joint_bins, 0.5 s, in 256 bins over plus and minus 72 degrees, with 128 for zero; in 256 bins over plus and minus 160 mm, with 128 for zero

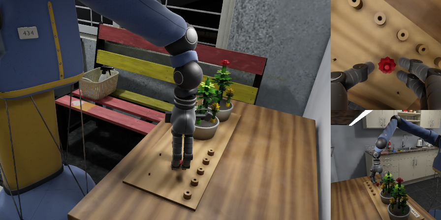R joints 117 6 -129 89 -54 27 -145, 823 52 47, 0 0 -100, 73 -68 0, 47, tips 0 -35 177, 15 34 178, -15 34 178. Torso joints 589. Base. Camera 1231 -528 571, -56 69 -46, 75 66 8

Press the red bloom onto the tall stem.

127 128 128 128 128 128 128 64 128 132 128 128 125 128 128 124 128 128 128 128 128
